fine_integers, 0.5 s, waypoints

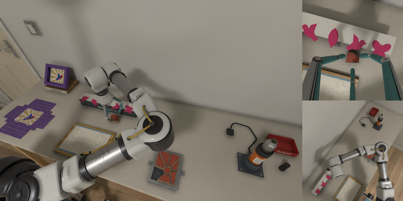R 547 -191 59, 14 4 -99, -30 -95 -8, 56, tips 0 -34 199, 30 17 200, -30 17 199. Base. Camera 79 -577 721, 67 22 -71, 27 -96 -4
54679,-19144,5888,-30385,4685,-2099,5611,0,-3407,19926,3037,1733,19965,-2962,1736,19917,0,0,0

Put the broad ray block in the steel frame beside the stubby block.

55074,-18771,4866,-30401,4238,-2215,5601,0,-3411,19923,3011,1711,19960,-2882,1691,19908,-4,16,3
